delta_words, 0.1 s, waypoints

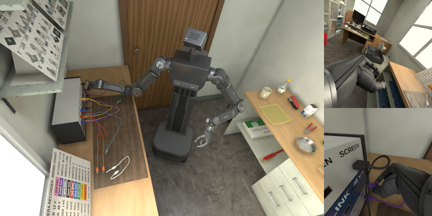R -547 1159 1164, -62 78 -10, -16 0 99, 1, tips 12 29 104, 13 49 105, 6 38 53, -8 35 48, -18 34 43. L 320 1080 624, -86 37 -34, -40 -11 91, 13, tips 13 -21 104, 13 -57 105, 5 -36 63, -8 -34 55, -18 -33 50. Base. Camera 1282, 6 76 65, 100 -8 0

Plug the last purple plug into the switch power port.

R left 2 near 1 ccw 1 close 1t501511497i502489496m500500500r500500500l501499501 L right 0 tipaway 0 open 1i500500500m500499499r500500500l500500499 B500500500
